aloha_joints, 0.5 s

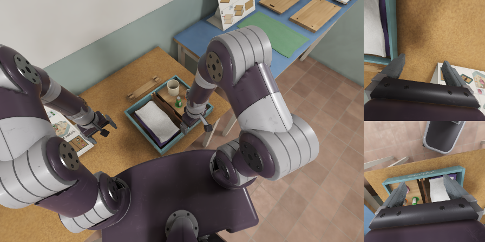R joints -10 -5 61 109 3 14 -21, 299 -143 192, 1 1 -100, -47 88 1, 94. L joints 12 18 36 111 2 15 14, 359 250 191, 1 -1 -100, -47 88 -1, 94. Torso joints 827. Base. Camera 1 -15 882, 43 -11 -90, -25 -97 0
[0.207, 0.314, 0.623, 1.935, 0.037, 0.260, 0.249, 1.00, -0.176, -0.087, 1.063, 1.906, 0.051, 0.246, -0.366, 1.00, 0.827, 0.000, 0.000, 0.000]

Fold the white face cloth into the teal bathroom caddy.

[0.242, 0.296, 0.636, 1.953, 0.012, 0.252, 0.240, 1.00, -0.179, -0.072, 1.057, 1.908, 0.021, 0.237, -0.334, 1.00, 0.829, 0.000, 0.000, 0.000]
